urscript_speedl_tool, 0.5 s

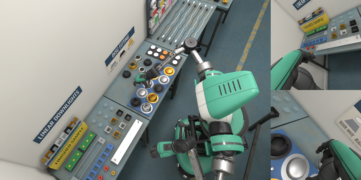R -45 1247 745, 1 100 0, -97 0 25, 48, tips 15 3 124, 15 90 126, 7 44 74, -10 41 66, -21 39 60. L 80 1081 229, 0 100 0, 100 0 -2, 96, tips 15 12 123, 21 -106 124, 4 -106 125, -13 -107 122, -28 -104 102. Base. Camera 1318, -6 87 49, 100 7 0

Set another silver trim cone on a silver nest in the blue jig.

speedl(in_tool([-0.052, 0.030, -0.017, 0.00, 0.00, -0.71]), a=5) # right
rq_move(128) # right
set_thumb([0.000, 0.000, 0.000]) # right
set_index([0.000, 0.000, 0.000]) # right
set_middle([0.000, 0.000, 0.000]) # right
set_ring([0.000, 0.000, 0.000]) # right
set_little([0.000, 0.000, 0.000]) # right
speedl(in_tool([0.000, 0.000, 0.000, 0.00, 0.00, 0.00]), a=5) # left
rq_move(0) # left
set_thumb([0.000, 0.000, 0.000]) # left
set_index([0.000, 0.000, 0.000]) # left
set_middle([0.000, 0.000, 0.000]) # left
set_ring([0.000, 0.000, 0.000]) # left
set_little([0.000, 0.000, 0.000]) # left
set_base([0.000, 0.000, 0.000])
